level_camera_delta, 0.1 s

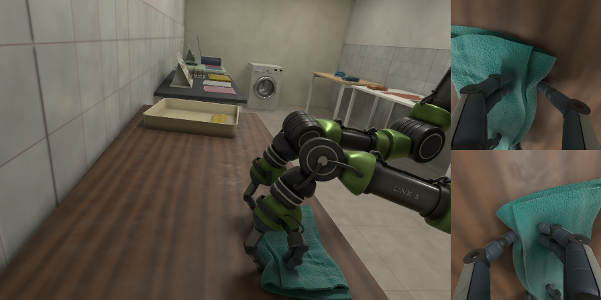R 149 406 607, 11 99 0, 98 -11 -15, 34, tips 0 -24 145, 12 27 146, -12 26 147. L 141 407 434, 12 99 0, -99 11 -13, 38, tips 0 27 145, 12 -28 147, -12 -28 146. Base. Camera 1249, 4 37 93, 99 -10 0

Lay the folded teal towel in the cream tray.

R503501501500500500492t500504500i500495500m500495500 L504502499500500500492t500496500i500505500m500504500 B500500500
